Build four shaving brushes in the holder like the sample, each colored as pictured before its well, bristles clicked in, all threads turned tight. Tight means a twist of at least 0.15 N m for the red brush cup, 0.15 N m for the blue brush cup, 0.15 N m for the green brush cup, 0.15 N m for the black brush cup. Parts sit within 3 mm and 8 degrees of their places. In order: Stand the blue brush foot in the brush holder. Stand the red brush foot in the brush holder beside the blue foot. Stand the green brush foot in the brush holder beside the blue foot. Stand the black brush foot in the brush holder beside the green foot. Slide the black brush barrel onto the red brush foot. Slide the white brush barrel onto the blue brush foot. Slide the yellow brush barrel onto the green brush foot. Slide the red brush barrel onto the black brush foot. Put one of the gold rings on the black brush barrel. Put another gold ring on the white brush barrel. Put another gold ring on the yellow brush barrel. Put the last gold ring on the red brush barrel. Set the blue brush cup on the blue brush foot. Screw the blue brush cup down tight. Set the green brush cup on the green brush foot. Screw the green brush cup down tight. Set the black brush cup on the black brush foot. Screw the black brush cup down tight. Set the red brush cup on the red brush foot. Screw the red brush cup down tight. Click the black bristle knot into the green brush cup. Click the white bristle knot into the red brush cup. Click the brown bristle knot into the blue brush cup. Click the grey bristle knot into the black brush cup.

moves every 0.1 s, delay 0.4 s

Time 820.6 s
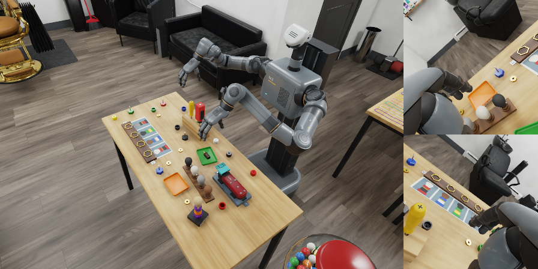C544 R486701577499600500413500450096t517487622i529606624m506607625r482607621e543708652 L514701470500600500587500550096t517513622i529394623m506393625r482393621e608695445

hold
R500499500 L500498500
R500496500e500496500 L500495500e500496500
R500491500e500491500 L500491500e500491500
R501486500e500487500 L501487500e501487500
R501483500e500483500 L501484500e501483500
R500480500e500480500 L500480500e500480500
R500477500e499478500 L500476500e499478500
R500475500e498478499 L500475500e499478501
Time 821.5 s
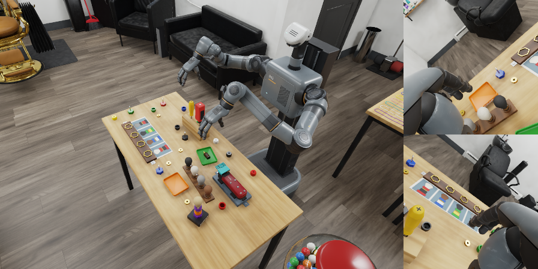C544 R486698577499600500413500451096t517487622i529606624m506607625r482607621e543706652 L514698470500600500587500550096t517513622i529394623m506393625r482393621e608693445

R500475500e499477499 L500475500e499478500
R500478500e500478500 L500478500e500478500
R500480500e501479501 L500480500e500480500
R500478500e500478500 L500478500e500479500
R500477500e500478500 L500478500e500478500
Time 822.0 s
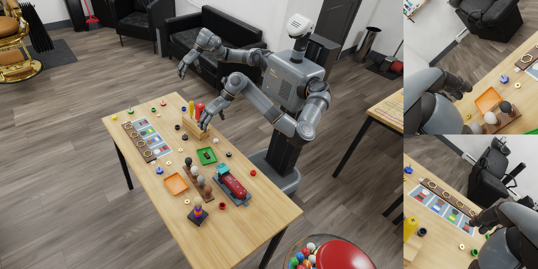C544 R486686577499600500413500450096t517487622i529606624m506607625r482607621e542695651 L514686470500600500586500550096t517513622i529394623m506393625r482393621e608682445

R501477500e500478500 L501477500e500477500
R501480500e501480501 L501480500e501479500
R500479500e500479500 L500479500e500478500
R500478500e500478500 L500478500e500478500
R500479500e500478500 L500479500e500479500
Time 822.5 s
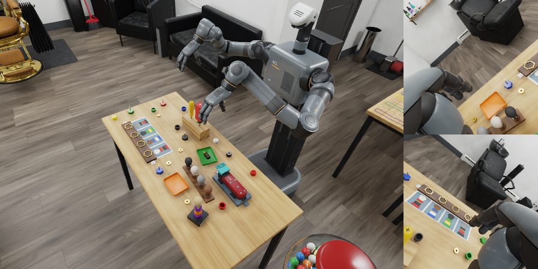C544 R486674577499600500413500450096t517487622i529606624m506607625r482607621e542683651 L514674470500600500587500550096t517513622i529394623m506393625r482393621e607670445

R500479500e500479500 L500479501e500479500
R500479500e500480500 L500479500e500479500
R500479500e500479500 L500478500e500479500
R500480500e501479500 L500480500e500480500
R500478500e500478500 L500478500e500478500
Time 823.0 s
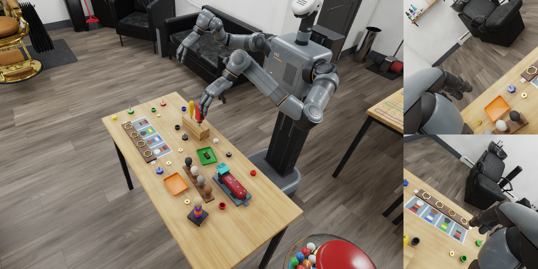C544 R486662577499600500413500450096t517487622i529606624m506607625r482607621e542671651 L514663470500600500586500550096t517513622i529394623m506393625r482393621e608658445

R501477500e500478500 L501478500e500478500
R501478500e500478500 L501478500e500478500
R500478500e500478500 L500478500e500478500
R500478500e500478500 L500477500e500478500
R500478500e500478500 L500478500e500478500
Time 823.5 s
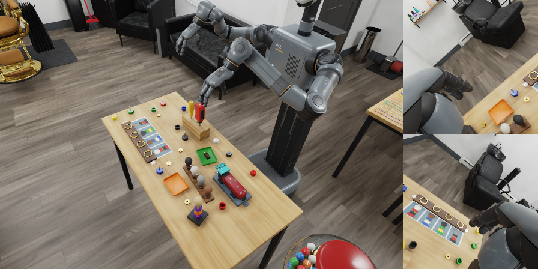C544 R486652577499600500413500450096t517487622i529606624m506607625r482607621e542660651 L514652470500600500587500550096t517513622i529394623m506393625r482393621e607647445

R500479500e500479500 L500479500e500479500
R500479500e500479500 L500479500e500479500
R500479500e500479500 L500479500e500479500
R501481500e501480501 L500481500e501480500
R501484500e502483501 L501485500e502482499
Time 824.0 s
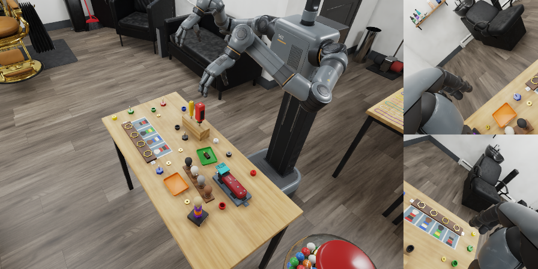C544 R486640577499600500413500450096t517487622i529606624m506607625r482607621e542648651 L514640470500600500587500550096t517513622i529394623m506393625r482393621e607635445

R500488500e502487501 L501489500e502486499
R500493500e501492500 L500493500e501492500
L500497500
hold
hold
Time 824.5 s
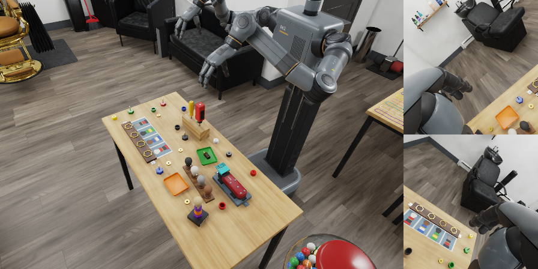C544 R486629577499600500413500451096t517487622i529606624m506607625r482607621e543637652 L514629470500600500587500550096t517513622i529394623m506393625r482393621e608624445

hold
hold
B501500499
B505500493
B512500483
B521499469
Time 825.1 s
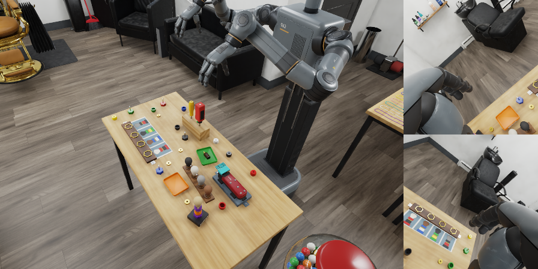C544 R486628577499600500413500450096t517487622i529606624m506607625r482607621e543635652 L514628470500600500587500550096t517513622i529394623m506393625r482393621e608622445

R496501500 L495501500 B530499457
R495502501 L494502501 B537498448
B543498441
R498501502 B548497434
L500499502 B553497429
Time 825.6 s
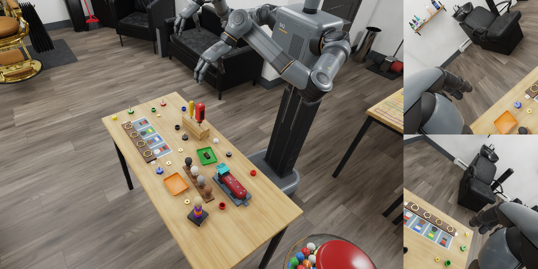C544 R484627581499600501411499455096t517487622i529606623m506607625r482607621e543635653 L507628473499600500589501546096t517513622i529394623m506393625r482393621e598622444

B555496424
B555496423
B557496421
B556496425
B553496429
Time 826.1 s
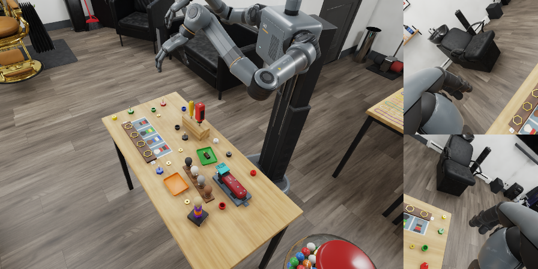C544 R469627607499600501403499476096t517487622i529606623m506607625r482607621e544635663 L467628497500600500597500524096t517513622i529394623m506393625r482393621e549622447

B549496432
B543497441
B539497449
R502498499 L503498499 B532498459
B524499469
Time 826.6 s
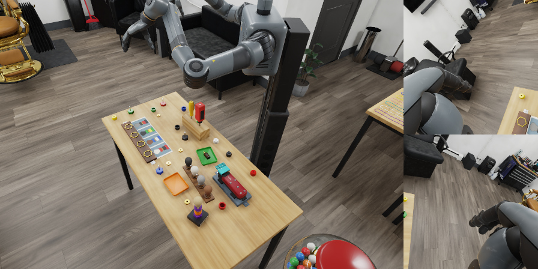C544 R460628639500600501400500502096t517487622i529606623m506607625r482607621e548635675 L429629534500600500600500498096t517513622i529394623m506393625r482393621e491622466

R501499498 L502499497 B516499481
B507499491
R503498496 L503498496 B508499503
B519499514
B531500525
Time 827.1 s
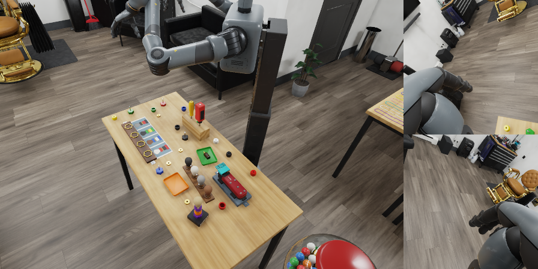C544 R459628667500600500403500524096t517487622i529606623m506607625r482607621e552635682 L406629570500600500597500477096t517513622i529394623m506393625r482393621e457622487

R491503502 L491504501 B535500531
B529500528
R495501499 B514500516
R508496498 L508496498
hold
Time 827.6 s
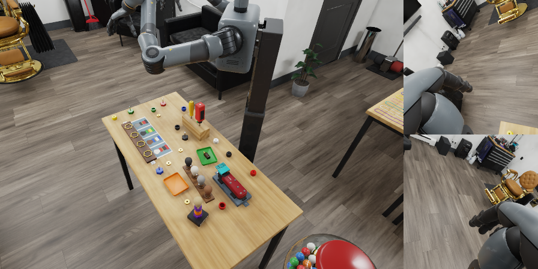C544 R452627666499600501403498522096t517487622i529606623m506607625r482607621e542635684 L401627569499600500598501478096t517513622i529394623m506393625r482393621e450622487

hold
hold
hold
hold
hold
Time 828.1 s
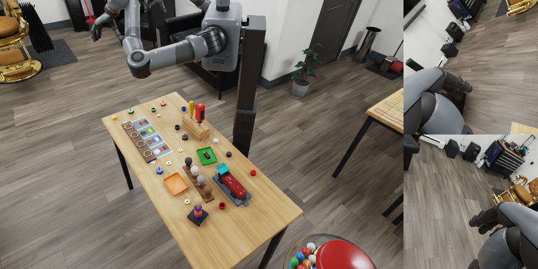C544 R431629663501600501401501517096t517487622i529606623m506607625r482607621e529636684 L385630562501600500599499484096t517513622i529394623m506393625r482393621e447622482

hold
hold
R509496499 L509495499 B500500500
Lr500502500
Lr502520501
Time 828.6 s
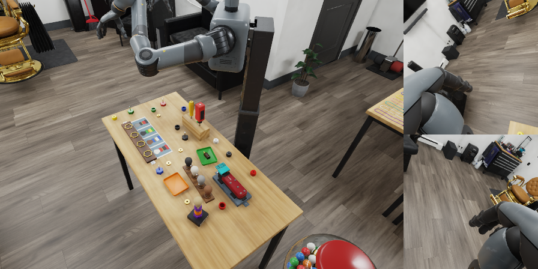C544 R437628663500600501402500518096t517487622i529606623m506607625r482607621e529635684 L390628563500600500599500483096t517513622i529394623m506393625r482393621e446622484

Lr504551488
Lr505562459
Lr503544450
Lr501516463
Lr500502485
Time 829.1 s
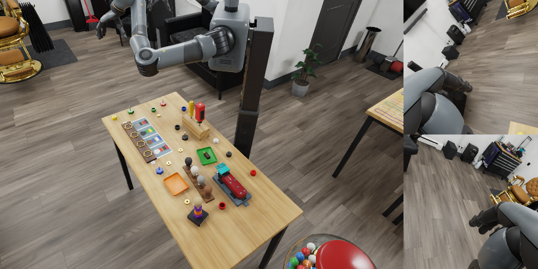C544 R438627663499600501402499518096t517487622i529606623m506607625r482607621e528635684 L391628563499600500599501483096t517513622i529394623m506393625r482395621e446622484

Lr500501494
L500502498t500497501i500502501m500503500r500499495
R498501500 L503508490500504500500t500492502i499508501m500508500
L509515479500508500500t500488502i499511501m500512500
L516522466500511500500t500489501i499512500m500512500
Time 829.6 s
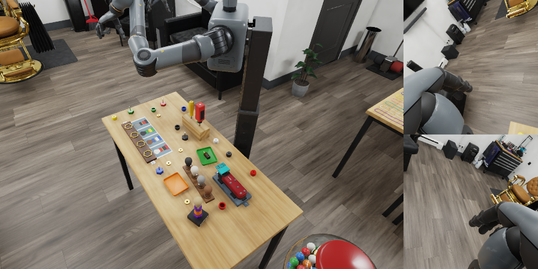C544 R436628663500600501402500518096t517487622i529606623m506607625r482607621e528635684 L390629563500600500599500483096t517513622i529394623m506393625r487460572e446622484

L521527458501514500500t500489500i499511500m500512500
L522530454501516499500t500491499i499510500m500511500
L521531454500517499500t500496500i500505500m500505500
L521532456499516500500t500495500i500504500m500504500
L521532457500516500500t500495500
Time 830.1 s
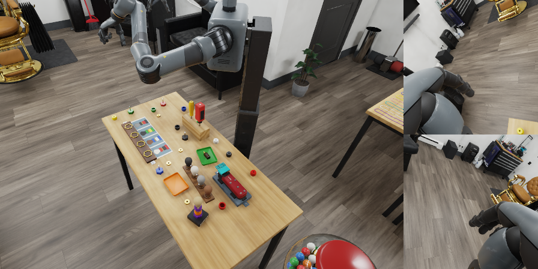C544 R436628664500600501402500518096t517487622i529606623m506607625r482607621e528635684 L394634555500600500596500473080t517502624i528406625m506405625r487459567e451627473

L521531456500516499500t500484499i499507500m500507499r500500498
L522531455500516499500t499500500i500501500m500501500r500501500
L522532454500516499500t500503500i500499500r500500501
L522533454499516499500
L521533455499516500500e544507490
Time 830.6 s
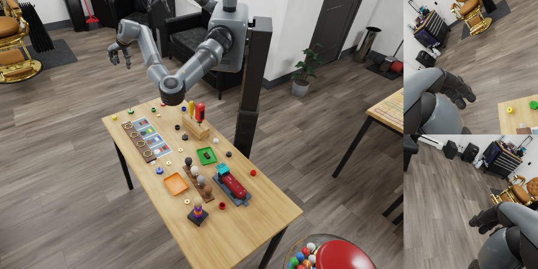C544 R436628663500600501402500517096t517487622i529606623m506607625r482607621e528635684 L405651531499600500583501445060t517491624i527416625m506415625r487459567e477632447

L521533455499516500500t500501500e540514495
L522533454499516499500
L522532455499516499500
L521534455500517499500
L521536456500517499500
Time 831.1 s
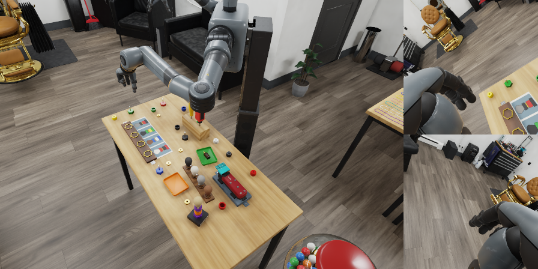C544 R437628663500600501402500517096t517487622i529606623m506607625r482607621e528635684 L417668507499600500563501422057t517490624i527417625m506416625r487460567e504630436

L520538458499516499500
L519541461499516499500
L517545465499517499500
L515547469499517499500
L513549473499517500500
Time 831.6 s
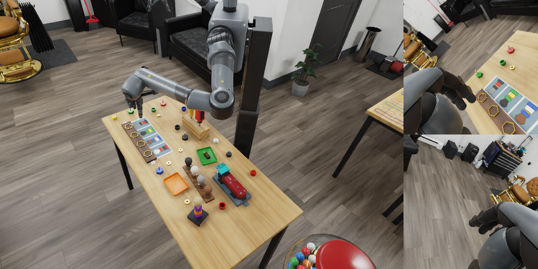C544 R437628663500600501402500518096t517487622i529606623m506607625r482607621e528635684 L429686483499600501536501407058t517491624i527416625m506416625r487460567e521637436

L511552477500516500500
L509555482500516500500
L506554488499516500500
L503546494499514500500
L502536498499511500500
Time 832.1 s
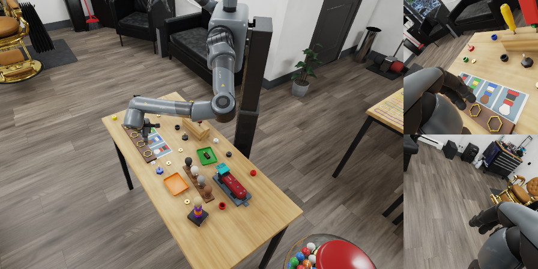C544 R437628663500600501402500518096t517487622i529606623m506607625r482607621e528635684 L438710464500600500506500400058t517491624i527416625m506416625r487459567e522644438

L501520499499506501500
hold
L500500500
hold
L501501500
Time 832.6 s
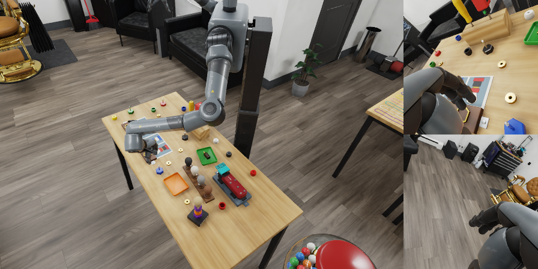C544 R436628663500600501402500518096t517487622i529606623m506607625r482607621e528635684 L441737458501600501480501402058t517491624i527416625m506416625r487459567e512654444

L507509500
L514520499500499500500
L517532498
L515538499500499500500
L508534500
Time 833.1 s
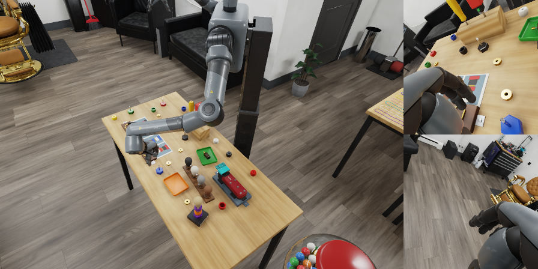C544 R437628663500600501402500518096t517487622i529606623m506607625r482607621e528635684 L441738458500600500478500402058t517491624i527416625m506416625r487459567e511654445

L503525500
L500513500
L500504500
hold
hold
